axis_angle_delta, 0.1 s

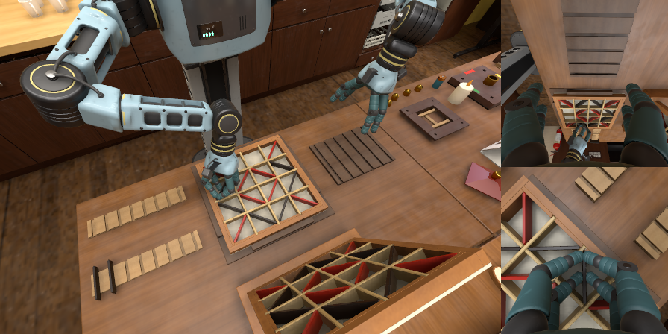R 445 -168 37, 27 -28 -92, -71 -70 0, 0, tips 19 -8 128, 19 5 127, -19 8 131, -19 -9 131. L 448 232 172, 0 -30 -95, 100 0 0, 112, tips 19 66 131, 19 -66 131, -19 -66 131, -19 66 131. Base. Camera 767 -214 622, -51 22 -83, 42 91 -1

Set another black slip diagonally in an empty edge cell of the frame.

right position: 0.0 0.0 0.4; gripper: 1.5; thumb: 0.0 -1.1 0.3; index: 0.0 1.4 0.4; middle: 0.0 0.4 0.0; ring: 0.0 -0.3 0.0
left position: 0.0 0.0 0.0; thumb: 0.0 0.0 0.0; index: 0.0 0.0 0.0; middle: 0.0 0.0 0.0; ring: 0.0 0.0 0.0
base: 0.0 0.0 0.0
